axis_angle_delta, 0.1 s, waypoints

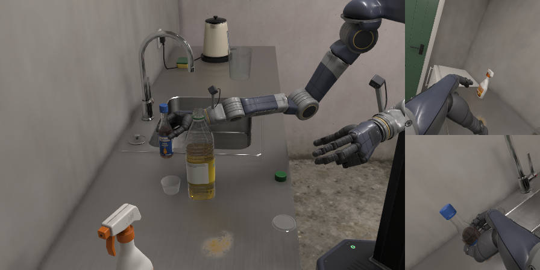R 708 -466 108, 94 12 -31, 13 -99 3, 37, tips 14 21 124, 21 73 125, 4 74 125, -13 73 122, -27 69 109. L 637 71 254, 64 -65 -40, -76 -60 -24, 96, tips 15 12 123, 24 -105 125, 7 -106 125, -10 -40 66, -21 -39 59. Camera 1326 552 729, -53 -70 -47, -79 62 -4

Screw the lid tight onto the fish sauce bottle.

right position: 1.1 -0.9 -2.4; rotation: 0.42 0.72 0.55 0.1; gripper: 2.3; thumb: 0.3 4.1 -1.7; index: 0.0 -2.1 -0.6; middle: 0.1 -1.5 -0.4; ring: 0.1 -0.6 -0.1; little: 0.0 0.0 0.0
left position: 5.1 7.8 0.6; rotation: -0.70 -0.07 0.71 28.1; thumb: 0.0 -0.1 0.0; index: 0.0 -0.1 0.0; middle: 0.0 0.1 0.0; ring: 0.0 0.0 -0.1; little: 0.0 0.0 0.0
